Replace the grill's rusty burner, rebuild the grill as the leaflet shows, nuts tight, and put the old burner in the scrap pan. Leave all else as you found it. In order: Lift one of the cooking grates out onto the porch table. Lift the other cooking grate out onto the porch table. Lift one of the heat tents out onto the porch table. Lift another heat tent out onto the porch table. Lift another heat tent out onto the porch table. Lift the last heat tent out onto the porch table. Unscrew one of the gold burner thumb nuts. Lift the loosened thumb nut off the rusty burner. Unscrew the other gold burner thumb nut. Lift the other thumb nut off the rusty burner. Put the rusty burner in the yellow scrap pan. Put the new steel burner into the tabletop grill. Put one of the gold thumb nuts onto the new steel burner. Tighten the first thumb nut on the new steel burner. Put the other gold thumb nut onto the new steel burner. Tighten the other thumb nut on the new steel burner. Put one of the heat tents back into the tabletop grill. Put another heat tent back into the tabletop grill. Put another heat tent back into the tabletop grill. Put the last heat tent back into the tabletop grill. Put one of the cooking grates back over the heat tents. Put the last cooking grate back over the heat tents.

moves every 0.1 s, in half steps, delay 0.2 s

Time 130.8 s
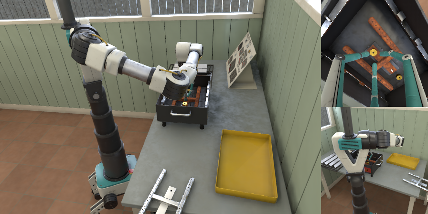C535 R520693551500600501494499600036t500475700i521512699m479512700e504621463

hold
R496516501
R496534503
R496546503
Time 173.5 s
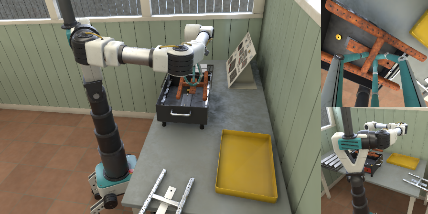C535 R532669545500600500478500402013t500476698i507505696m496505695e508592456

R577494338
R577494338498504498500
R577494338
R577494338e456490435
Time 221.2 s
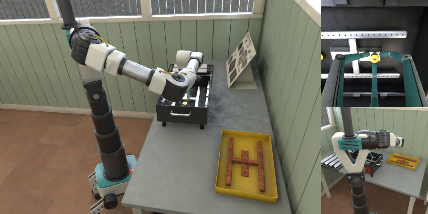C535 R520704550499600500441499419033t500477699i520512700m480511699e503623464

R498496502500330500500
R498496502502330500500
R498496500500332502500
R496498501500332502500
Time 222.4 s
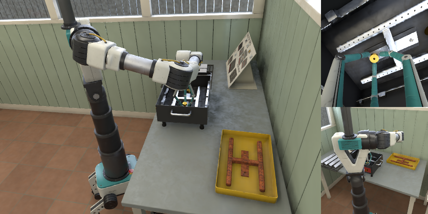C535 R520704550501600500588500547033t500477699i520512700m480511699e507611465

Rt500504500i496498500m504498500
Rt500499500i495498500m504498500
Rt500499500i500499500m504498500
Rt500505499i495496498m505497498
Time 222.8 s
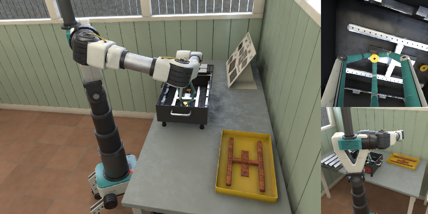C535 R520704550501600500545500589025t500481700i516510700m484510699e508608465

Rt500513496i486491494m513492494
R496498501t500519493i477486490m522488490
Rt500519493i476485489m523487490
hold
Rt500515495i480487491m518488492
Rt500512497i484489494m515489494
hold
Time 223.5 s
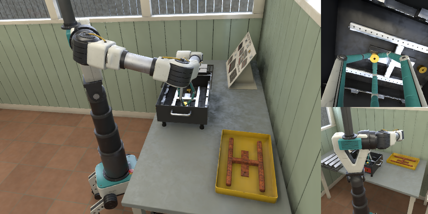C535 R520704550501600500543500590021t500483699i514509699m486509699e508608465

hold
R496498501500548500500t500513496m515490494
R496498501500598500500
R496498501500642500500
R496498501500660500500
R496498503500666500500t500515495i481488492m518489493
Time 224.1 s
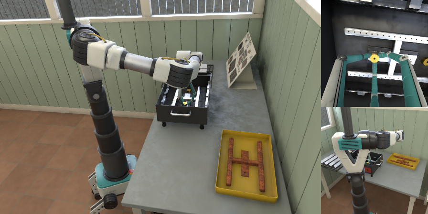C535 R520704550501600500566500575021t500483699i514509699m486509699e508609465

R496498503500668500500t500516494i479487491m520487491
R496498503500668500500t500519494i477486490m523486491
R498498502500670500500t500518494m522485490
R498498502500670500500i477485490
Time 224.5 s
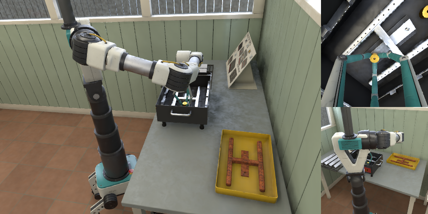C535 R520704550500600500600500497021t500483698i514510699m486509699e507612464

R498498502500670500500
R498498502500670500500
R498496502498668500500
R498498502498668500500
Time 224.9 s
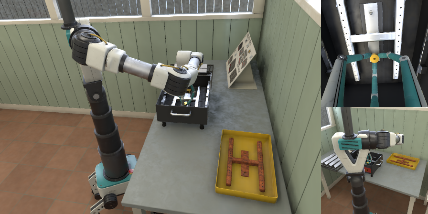C535 R520704550499600500560500420020t500483698i513510699m486509699e505616464

R498498502498670500500
R498498502500670498500
R498496502500670498500
R498498502500670498500e487522494
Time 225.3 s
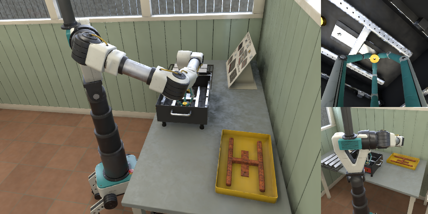C535 R520704550499600500475500403020t500483698i513510699m486509699e504621464

R498498502498670500500
R498498502500668500500
R498498500500668500500
R498498500500668500500
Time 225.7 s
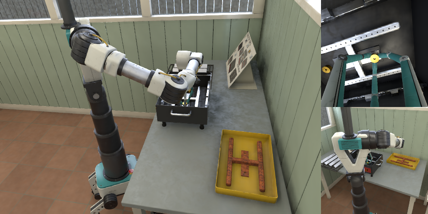C535 R520704550499600501409500459020t500483698i514510699m486509699e502625463

R498496500498670500500
R498498500498670500500
R498498500498670500500
R498498500500670500500i478484490
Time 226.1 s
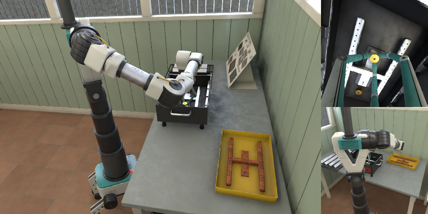C535 R520704550500600501411499546020t500483698i514510699m486509699e499630463

R498498500500652500500t500513496i483488493m517489493
R498498500500570500500t500505499i494496498m506496498
R496496501500472498500t500499500i500501500m499500500
R496498501500392498500t500499500i501501500m499501500
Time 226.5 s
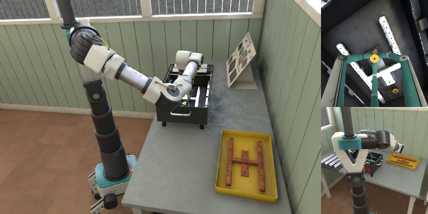C535 R520704550500600501477499597021t500483699i514510699m486509699e496635464

R498498500500352500500t500498500i501501500m499501500
R498498500500338500500t500498500i502500500m498501500
R498498502500334500500t500498500i502500500m498501500
R498498502500332500500
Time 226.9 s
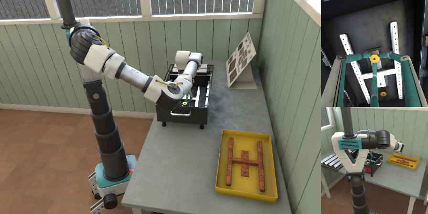C535 R520704550500600501434500575026t500480699i516512699m484510699e497633464

R498496502500332500500i502501500m499501500
R498498500500332500500t500499500i502500500m499501500
R498498500500332500500i502500500m498501500
R498498500500330500500t500499500
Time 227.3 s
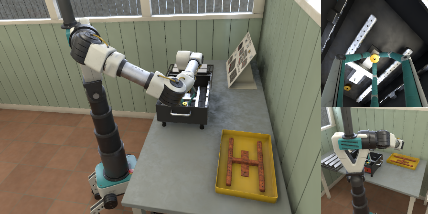C535 R520704550500600501400500496030t500479699i518512700m482511699e500628463

R498498500500330500500t500499500i501500500
R498496502500330500500
R496498503500332500500
R498498500500332500500
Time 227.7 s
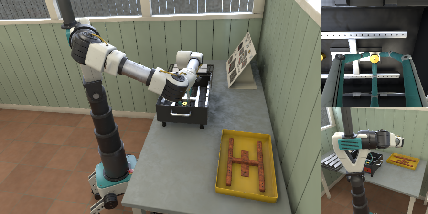C535 R520704550499600500441499419033t500477699i520512700m480512699e503623464

R498498500500332500500
R498498500500330502500
R498496500500330502500
R496498503500330502500
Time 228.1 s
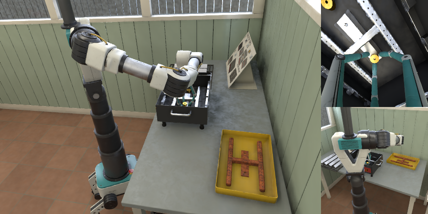C535 R520704550500600499515499401033t500477699i520512700m480512699e505618464

R498496502500332500500
R496498501500332500500
R498498500500332500500
R498498500500330500500
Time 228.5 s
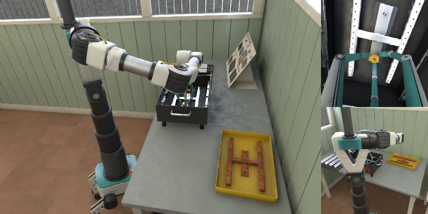C535 R520704550500600499592500460033t500477699i520512700m480512699e506614465

R498498500500330502500
R498496502500330502500
R496498501500340502500t500502500i498498500m502499500
R498498502500380500500t500507500i496497500m506496500
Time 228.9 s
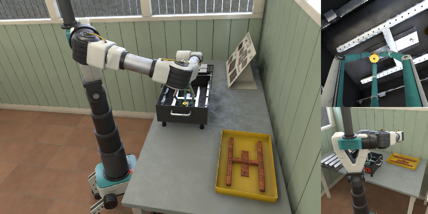C535 R520704550500600499588500547033t500477699i520512700m480512699e507611465

Rt500509500i496497500m508495500
Rt500504500i496497500m504498500
Rt500501499i498499499m501499499
Rt500508497i490493496m510494496
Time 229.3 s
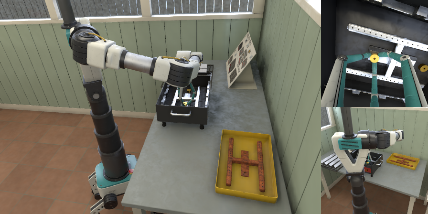C535 R520704550500600500545500589024t500482700i517510700m484509700e508608465

Rt500516494i481488492m519489492
Rt500514496i484490494m517491494
Ri485490494
Rt500513496i485489494
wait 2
R496496501500540500500t500520493i477484490m524486490
R496496501500580500500t500523491i473482487m528484487
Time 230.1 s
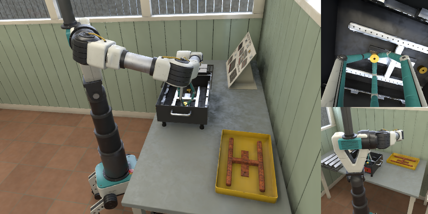C535 R520704550500600500543500590021t500483699i515509699m486508699e508608466

R496496501500614500500t500524491m528483487
R496496503500630500500i472483487m526482487
R496496503500634500500m526481487
R496496503500636498500t500526490i468480484m530478484
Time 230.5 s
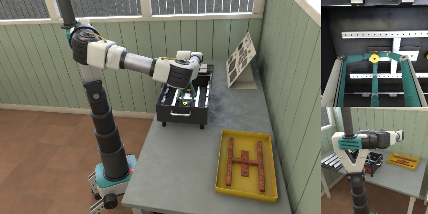C535 R520704550500600500574500567020t500484698i515508699m487510699e508609465

R496496503500636498500t500529488i464478481m534476481
R496496503500638500500t500533486i461476478m538474478
R498496502500638500500m537474478
R498496502500638500500t500532486
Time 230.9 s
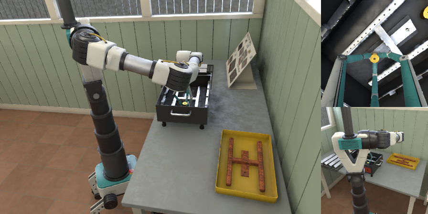C535 R520704550500600499600500501020t500484698i514509699m487509699e507612465

R498496502500636500500
R498496502500636500500
R498496502500638500500
R498496502500638498500
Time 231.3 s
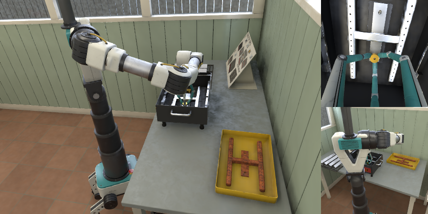C535 R520704550499600500575500434019t500484698i514509699m487509699e506615464

R498496502498638498500
R498496502498638500500m537473478
R498496502500636500500
R498496502500636500500
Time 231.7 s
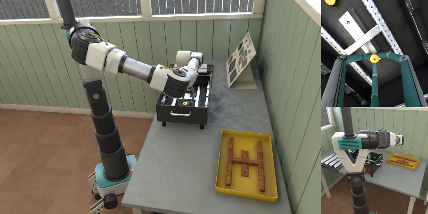C535 R520704550499600500512500401019t500484698i514509699m487509699e504619464

R498496502500632498500
R498496502500630498500e493516495
R498496502500626498500i462474478m537472478
R498496500500624500500
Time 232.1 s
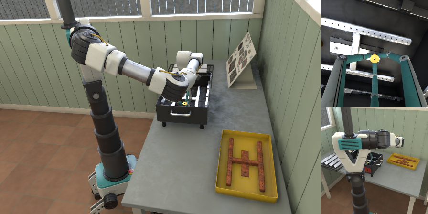C535 R520705550499600500444500417019t500484698i514509699m487509699e503622464

R498496500500624500500
R500496500500624500500m536471478
R500496500500624500500
R500496500500620500500t500532487i460477478m534470478
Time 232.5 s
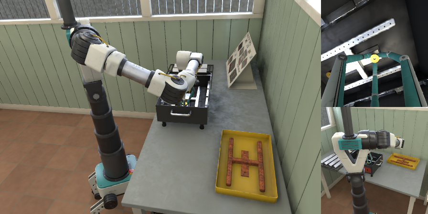C535 R520705550499600501405500469019t500484698i515508699m488510698e502625463

R500496500498600500500m532468479
R500496498498576500500i457481478m530467479
R498498500500488500500
Ri455484478m527465479
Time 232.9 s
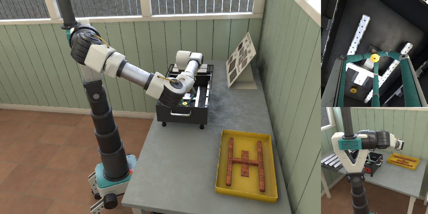C535 R520705551500600501404499528020t500484698i518504699m492511698e500629463

hold
Rm528465479
hold
Rt500524491i466486485m527479485
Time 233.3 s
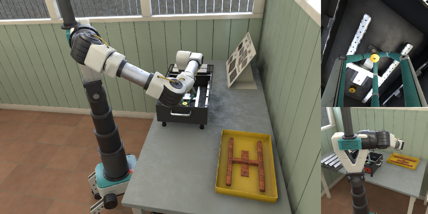C535 R520705551500600501402499520019t500484698i516507699m490510698e500629463

Rt500508497i488495496m508490496
Rt500499500i501500500m499500500
Rt500499500i501500500m499500500
Rt500498500i501501500m499500500
Rt500498500i501501500m498500500
Rt500495500i503503500m494502500
Rt500495501i503503500m491502500
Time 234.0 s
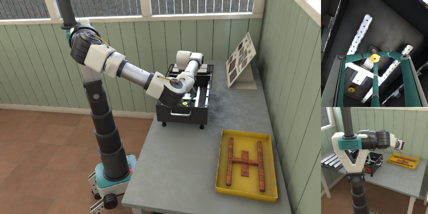C535 R520704551500600501402499518025t500481698i519508699m488512699e500629463

Ri502503500m493501500
hold
Rt500499500
hold
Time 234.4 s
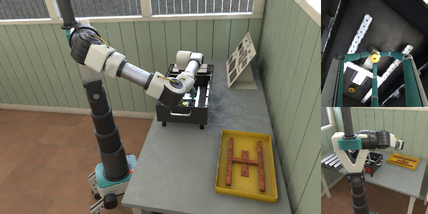C535 R520705551500600501402499518037t500475699i522512699m478514699e500629463

hold
Rm500499500
R496496501
R496486501
R498472500
R498452502500498500500
R501440506500490500500t500501500i499500500
R505440526500466498500t500505499i492496498m507496499
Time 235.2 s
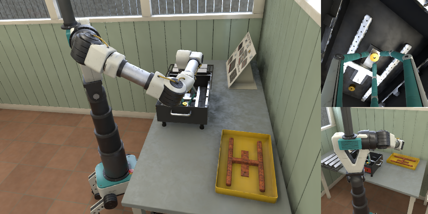C535 R520702550500600501402499518037t500475699i522512699m478513699e500628463

R508450547500438498500t500501500i499500500m501500500
R510468565500404498500
R514482577500378498500m497502501
R514492579500362498500
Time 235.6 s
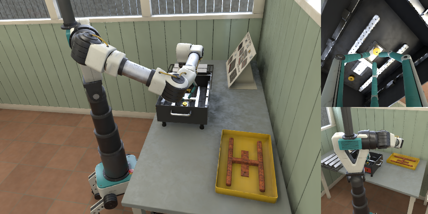C535 R521694554500600501400500499031t500477699i519511699m481511699e503624465

R514496579500356498500
R516496578500352498500
R516496578500352498500
R516498580502352500500
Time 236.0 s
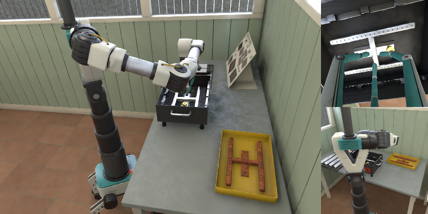C535 R523693566500600501425500433035t500476699i521512699m479513699e506620477

R516498580502352500500
R514498579502352500500
R514498581502352498500
R515502583502362498500
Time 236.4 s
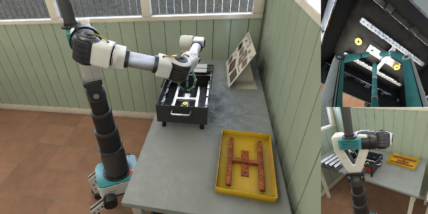C535 R526693578499600500495500400035t500476699i521512699m479513699e508616490

R514508581500378498500
R512522565500412498500
R508530543500446498500
R504526522502474500500
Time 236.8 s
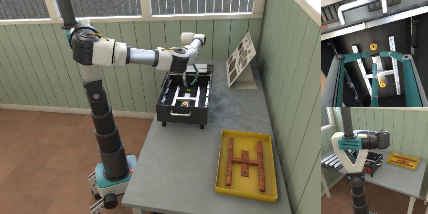C535 R529694591499600500562500421035t500476699i521512699m479513699e508612503

R499516508502488500500
R498506502
hold
hold
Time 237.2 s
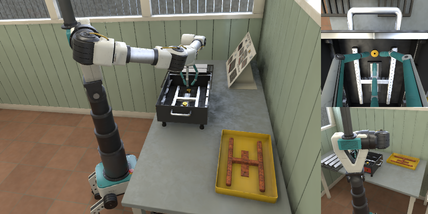C535 R530698595499600500574501433035t500476699i521512699m479513699e506613509

hold
R498516502
R500534502
R500546502
R500548500
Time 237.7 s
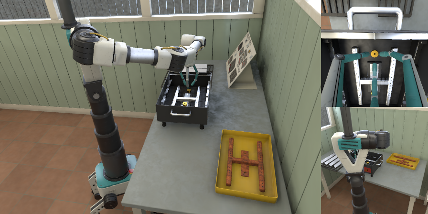C535 R530699595499600500574501433035t500476699i521512699m479513699e506613509

R498542500
R498534500
R498522500
hold
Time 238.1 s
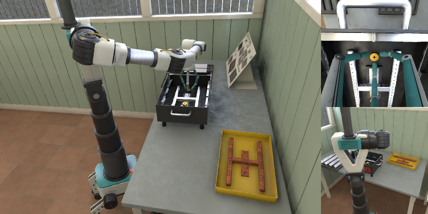C535 R530706595499600500574501433035t500476699i521512699m479513699e505617510

hold
Rt500502500i498499500m502498500
Rt500507500i493496500m507496500
Rt500501500i499499500m501499500
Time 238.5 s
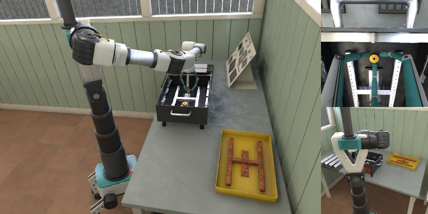C535 R530709595499600500574501433035t500476699i521512699m479513699e504618511

Rt500507498i490494497m510494497
Rt500517494i479488491m521487491
Rt500526490i468481485m532481485
Rt500525491i468481485m532482485
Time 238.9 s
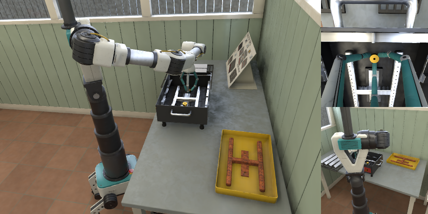C535 R530709595499600500574501433023t500482698i515509699m485509699e504618511

Ri468481484m532483485
hold
Ri467480484
Rm532484485
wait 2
